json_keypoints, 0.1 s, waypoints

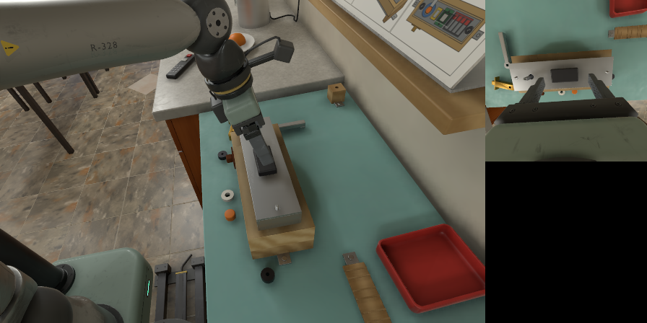R 461 208 183, 25 0 -97, 2 -100 1, 87. Camera 423 -174 524, 0 70 -71, 98 -13 -13
{"arm": {"points": [431.0, 207.8, 299.4, 460.4, 261.4, 183.0, 462.5, 154.2, 183.6]}}

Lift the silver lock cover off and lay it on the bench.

{"arm": {"points": [430.4, 211.4, 283.0, 462.0, 265.4, 167.5, 462.0, 158.2, 167.1]}}
